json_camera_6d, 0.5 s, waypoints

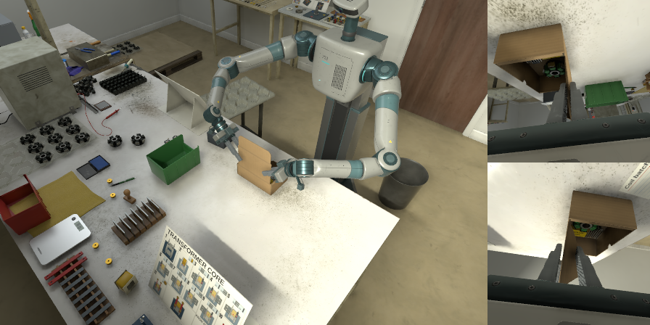R -7 -29 1576, 58 81 9, 66 -53 53, 30. L 106 47 1498, -56 9 83, -68 53 -51, 8. Base. Camera 2015, -1 -71 -71
{"right": {"position": [-0.007, -0.029, 1.576], "rotation": [-0.478, 0.243, 0.844, 0.662, -0.532, 0.528], "gripper": 0.030}, "left": {"position": [0.106, 0.047, 1.498], "rotation": [0.483, 0.845, 0.231, -0.676, 0.527, -0.515], "gripper": 0.008}, "base": [0.000, 0.000, 0.000]}

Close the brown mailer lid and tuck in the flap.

{"right": {"position": [-0.004, -0.022, 1.569], "rotation": [-0.478, 0.242, 0.845, 0.662, -0.534, 0.527], "gripper": 0.010}, "left": {"position": [0.106, 0.047, 1.498], "rotation": [0.484, 0.844, 0.231, -0.673, 0.527, -0.519], "gripper": 0.005}, "base": [0.000, 0.000, 0.000]}
